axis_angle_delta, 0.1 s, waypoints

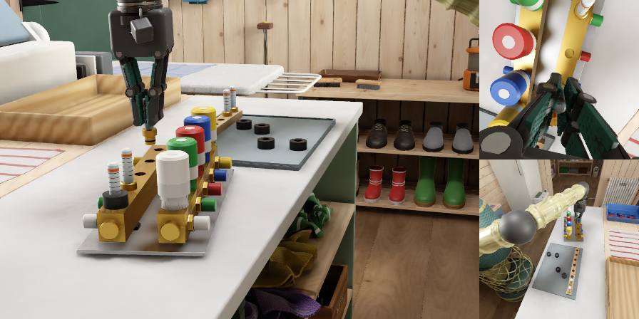R 761 188 134, -2 0 -100, 100 1 -2, 7. Camera 471 1144 350, 15 -95 -28, -99 -15 -2

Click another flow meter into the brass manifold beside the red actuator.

position: 0.3 4.1 -1.3; rotation: 0.11 -0.22 0.97 2.0; gripper: 0.0
